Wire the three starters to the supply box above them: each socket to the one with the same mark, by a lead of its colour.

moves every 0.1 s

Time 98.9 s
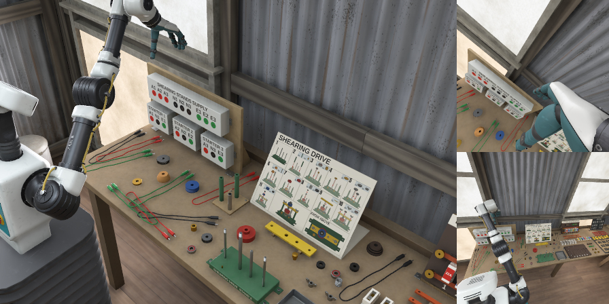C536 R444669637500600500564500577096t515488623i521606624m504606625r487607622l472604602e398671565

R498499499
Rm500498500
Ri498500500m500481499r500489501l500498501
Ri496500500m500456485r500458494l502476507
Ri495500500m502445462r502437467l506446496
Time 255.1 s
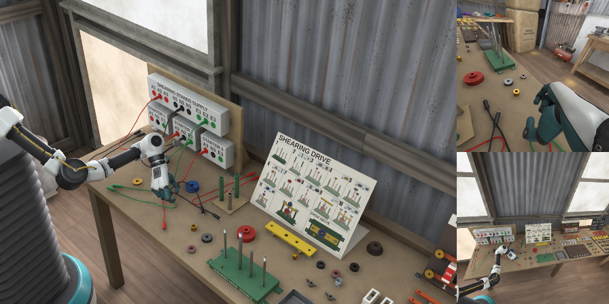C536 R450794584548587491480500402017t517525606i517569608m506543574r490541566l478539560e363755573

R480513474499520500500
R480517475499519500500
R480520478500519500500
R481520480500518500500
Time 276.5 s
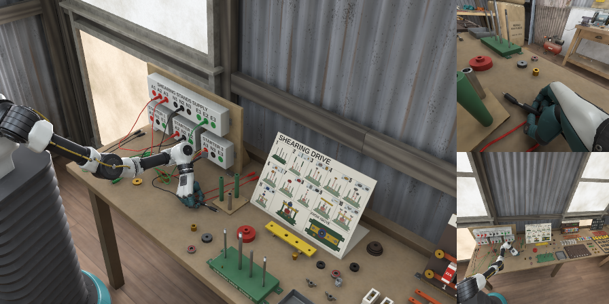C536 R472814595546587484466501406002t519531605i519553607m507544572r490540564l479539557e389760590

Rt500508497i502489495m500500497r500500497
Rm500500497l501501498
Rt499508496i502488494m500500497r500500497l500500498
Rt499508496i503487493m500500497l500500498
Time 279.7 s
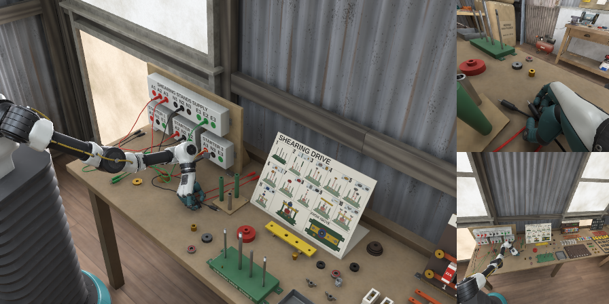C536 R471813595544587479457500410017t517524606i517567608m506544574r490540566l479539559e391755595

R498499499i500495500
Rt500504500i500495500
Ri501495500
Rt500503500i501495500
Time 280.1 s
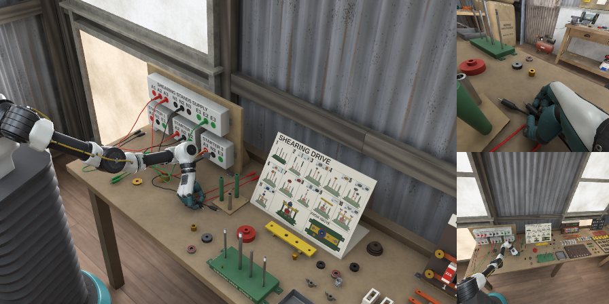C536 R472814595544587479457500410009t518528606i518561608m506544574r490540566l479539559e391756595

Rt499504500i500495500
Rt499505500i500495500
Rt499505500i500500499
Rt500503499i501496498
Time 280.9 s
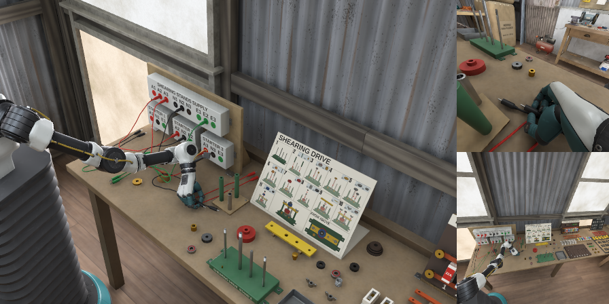C536 R471814595544587479457500410003t518532606i519556608m506544572r490540564l479539557e391756595

Rt500510495m500500497r500500497l500500498
Rm500500497l500500498
Rt500510495m500500497r500500497l500500498
hold
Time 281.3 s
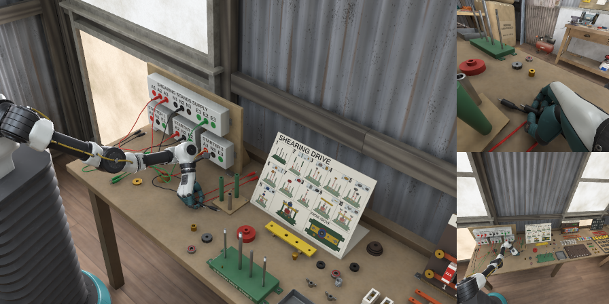C536 R471814595544587479457500410002t519533606i518556608m506544568r490540561l479539554e391756595

R498492499500498500500i502488494m500500497r500501497l500501498
R498482498500494500500
R499474499500489500500t500510495m500500497r500501498l500501498
R499470502500485500500
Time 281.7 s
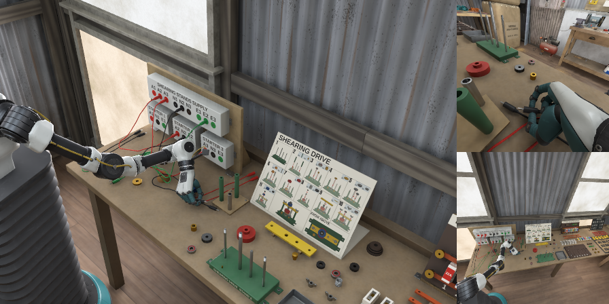C536 R471808594545588483464500407001t517534606i524555609m506544564r490541558l479540552e389760588

R498473507500482500500t502510495m500501498r500501498l500501499
R497479512500481500500
R498484515500480499500
R499486515500480499500
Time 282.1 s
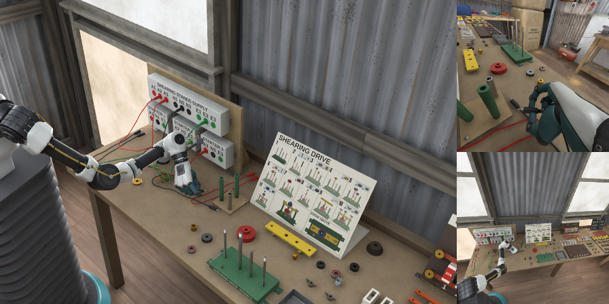C536 R471800599548588495490500401001t516534606i525555609m506545562r490542556l478541551e387764578

R500487515500480500500
R500487516501480500500
R500489518502480501500
R500492520503480501500
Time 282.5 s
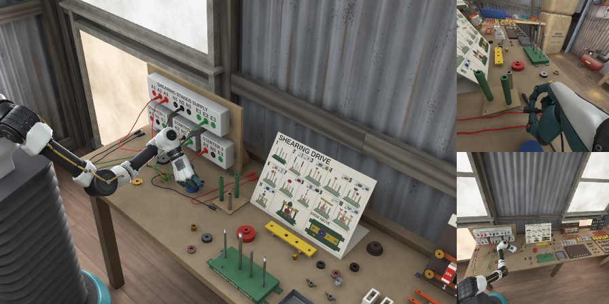C536 R471796606547588510518501402001t516534606i525555609m506545562r490542556l478541551e386766573

R501494521504481501500
R501495522505481502500
R501495522505481502500
R501496523505481502500
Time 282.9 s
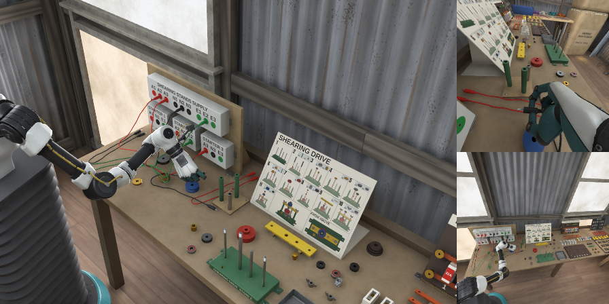C536 R472794616540588527544507410001t516534606i525555609m506545562r490542556l478541551e386765569

R500497524506481502500
R499496524506481503500
R496497526508482503500
R494497530509483504500
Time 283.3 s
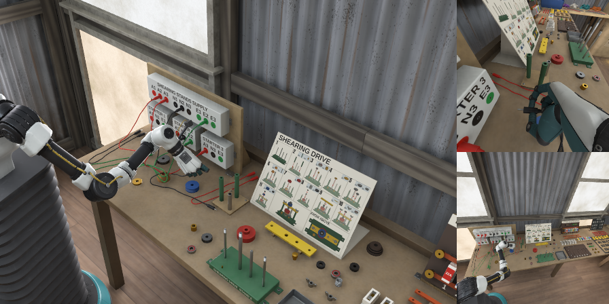C536 R472793625529587541563515424001t516534606i525555609m506545562r490542556l478541551e387764566

R499499532509486503500
R508499533506490502500
R515501529504495501500
R517501525502498501500
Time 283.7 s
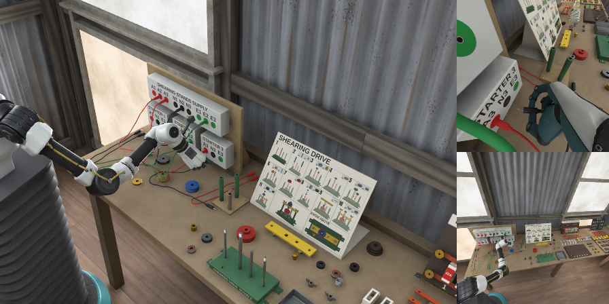C536 R473794639517582554574525438001t516534606i525555609m506545562r490542556l478541551e388763574

R512500514
hold
R499498500
hold
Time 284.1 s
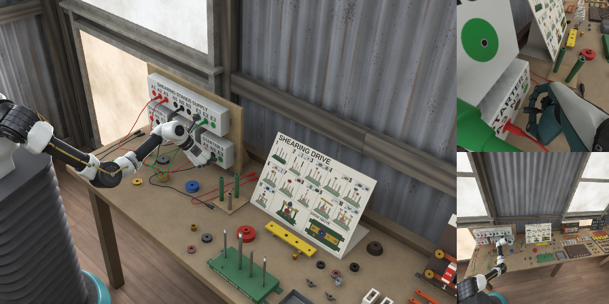C536 R477794644516582555574526439001t516534606i525555609m506545562r490542556l478541551e389762580

hold
R499499500500504499500
R499500499500509499500
R498500499500513499500
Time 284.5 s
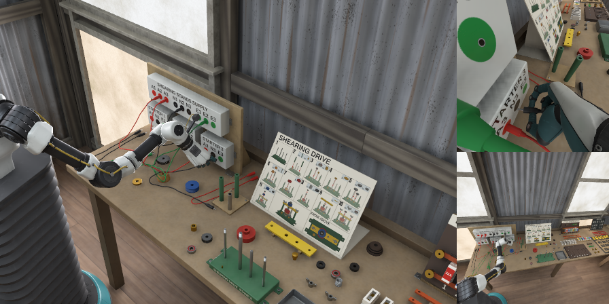C536 R477795644520582554571526435001t516534606i525555609m506545562r490542556l478541551e388762582

R499500499500514499500
R498500499500512499500
R499499499500509499500
R498499499500506500500
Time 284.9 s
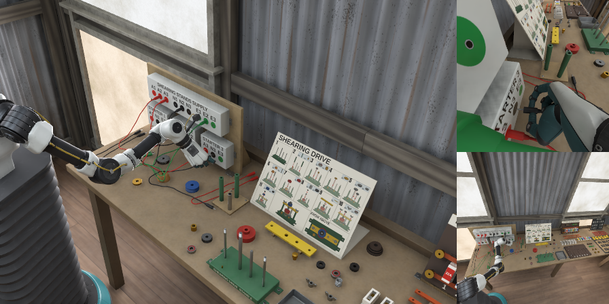C536 R478795643529582550560525424001t516534606i525555609m506545562r490542556l478541551e386762587

hold
R499498500
hold
hold
R499499500500500499500
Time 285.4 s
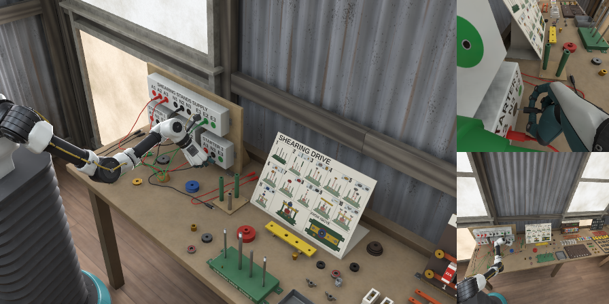C536 R478796643530582549558525422001t516534606i525555609m506545562r490542556l478541551e386762588

hold
R499499500
R500498501
R501497502
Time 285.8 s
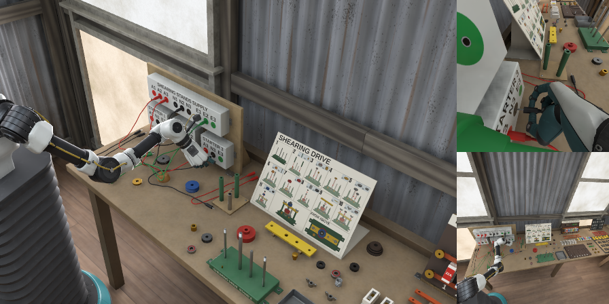C536 R478796644531581549558525422001t516534606i525555609m506545562r490542556l478541551e386762589

R501497503
R500496503
R499495503
R498495503
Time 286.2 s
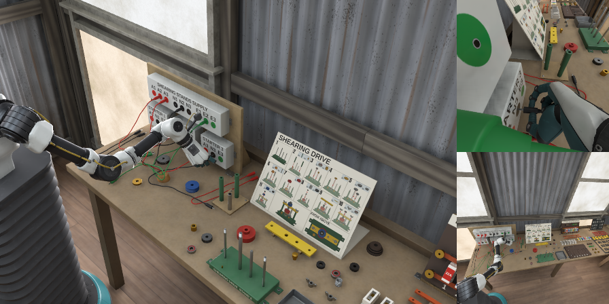C536 R479795645531582549558525422001t516535606i525555609m506545562r490542556l478541551e386761590

hold
hold
hold
hold
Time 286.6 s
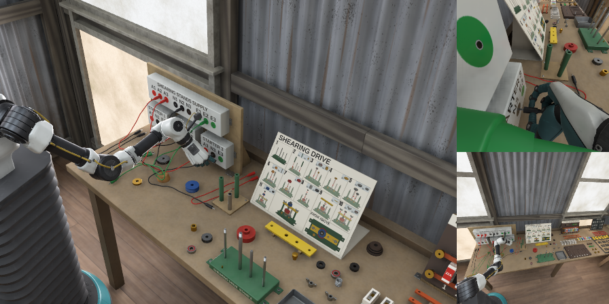C536 R479795645531582549557525422001t516535606i525555609m506545562r490542556l478541551e386761591

hold
hold
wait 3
R499497502
R500497503
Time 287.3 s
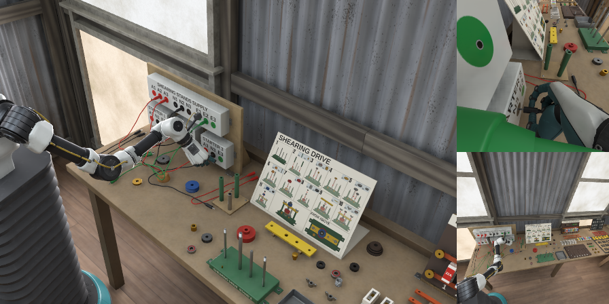C536 R479795645531582549557525422001t516535606i525555609m506545562r490542556l478541551e386761591

R501497504500497499500
R501497504500495499500
R501497504501492500500
R501497504501491500500
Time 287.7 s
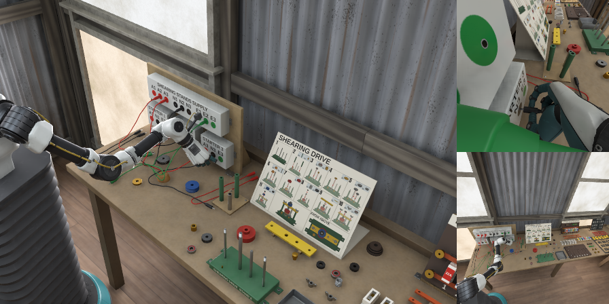C536 R479795646528581551562525425001t516535606i525556610m506545562r490542556l478541551e387761590

R500497503500491500500
R499497503500491499500
hold
hold
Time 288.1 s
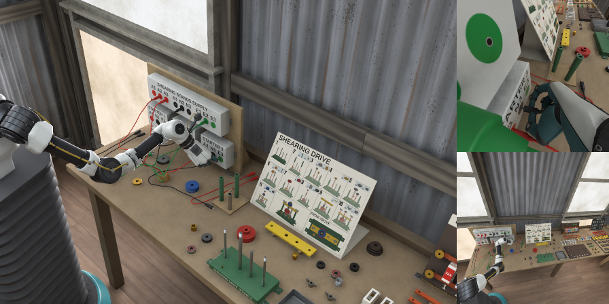C536 R480795646523582553569524432001t517535606i525556610m506545562r490542556l478541551e388761587

hold
R499497501
R499498499i496487492r499501500
Rt501507497i496491494m500499503r500500501l500500501
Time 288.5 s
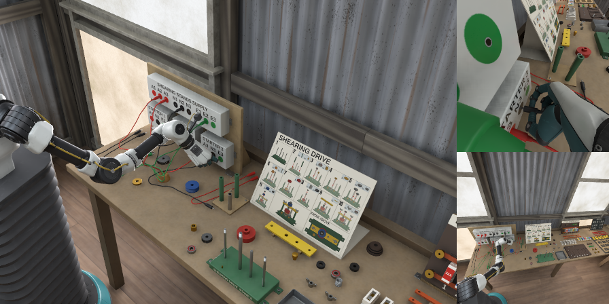C536 R480795646523581553569525432001t517535606i524556610m506545562r490542556l478541551e388762586

R498498499t501500499i496500496m500498507r500499506l501498505
Rt501496501i497507498m500499507
Rt500495501i497508498m500499508r500499504l501498506
Rt500495501i498507500m500500506r500500503
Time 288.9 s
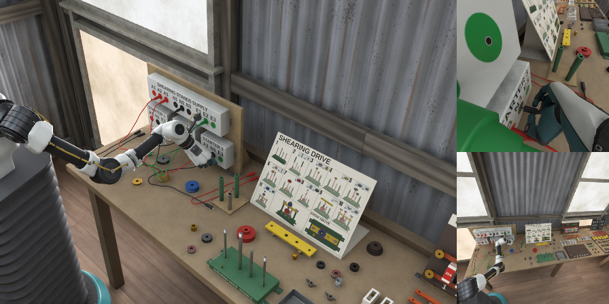C536 R479795646523581553569525432008t517531606i518563607m506543572r490541562l479539557e388762586

Rt500498500i499503500r500500503l500500503
Ri499500500
Rt500501500r500500502
R497497502501502501500i500499500
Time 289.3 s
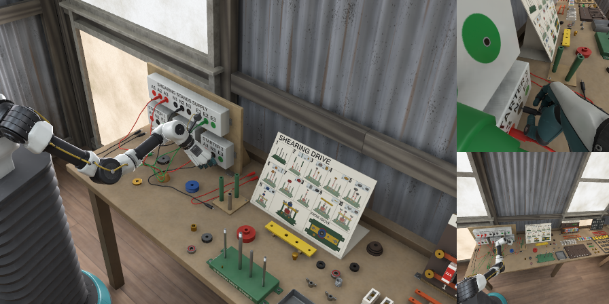C536 R479795645523581553569525432010t517530606i518565608m506543574r490541565l479539559e388762586

R496496503501503501500t500505500i501495500r500499501
hold
R498497501500501500500i500495500
Ri500495500
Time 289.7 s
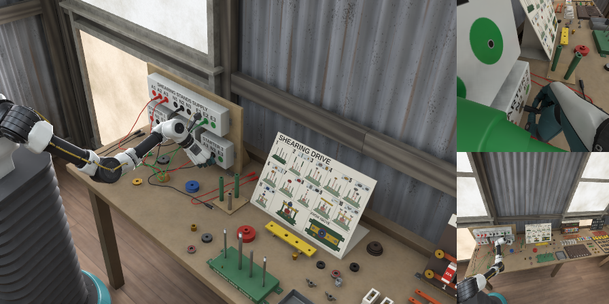C536 R479795646524581553567526431003t518534607i518560608m506543574r490540566l479539559e388761587

Rt500501500i499500500
Rt500498500i500499500
Rt501503498i501495498m500500499r500500499l500500499
Rt501507496i502491496m500500497r500500497l500500497
